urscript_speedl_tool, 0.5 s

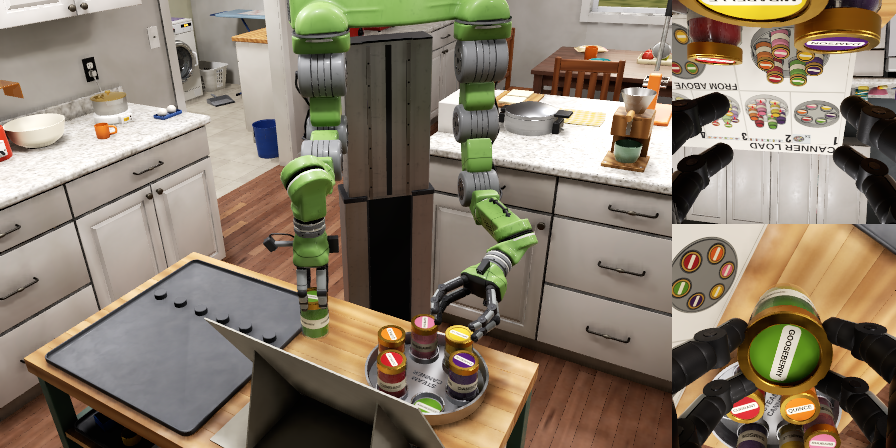R -75 671 982, 0 100 1, 2 -1 100, 43, tips 19 -28 146, 18 31 146, -18 26 146, -18 -25 145. L 204 724 949, -62 35 -70, 75 0 -67, 68, tips 19 42 146, 18 -42 147, -18 -42 147, -18 42 147. Base. Camera 883, -2 46 89, 100 5 0

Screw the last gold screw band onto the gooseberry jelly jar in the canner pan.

speedl(in_tool([-0.217, -0.130, 0.000, -0.01, 0.00, -2.17]), a=5) # right
rq_move(198) # right
set_thumb([0.000, 0.000, 0.000]) # right
set_index([0.000, 0.000, 0.000]) # right
set_middle([0.000, 0.000, 0.000]) # right
set_ring([0.000, 0.000, 0.000]) # right
speedl(in_tool([-0.033, -0.057, 0.092, 0.14, 0.00, 0.04]), a=5) # left
rq_move(119) # left
set_thumb([0.000, 0.000, 0.000]) # left
set_index([0.000, 0.000, 0.000]) # left
set_middle([0.000, 0.000, 0.000]) # left
set_ring([0.000, 0.000, 0.000]) # left
set_base([0.000, 0.000, 0.000])
